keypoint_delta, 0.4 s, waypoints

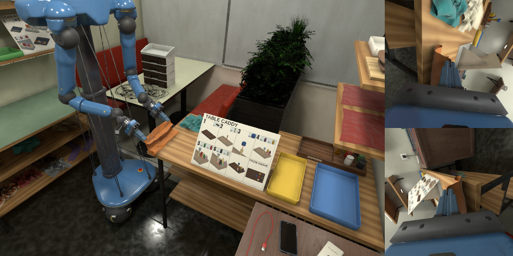R -269 821 1084, 75 51 -42, -45 86 24, 2. L -151 822 1299, 75 51 -42, 44 -86 -24, 2. Base. Camera 915, 1 56 83, 100 -2 0

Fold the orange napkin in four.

R517431489497508503501500501 L517431490495508502499500500 B500500500
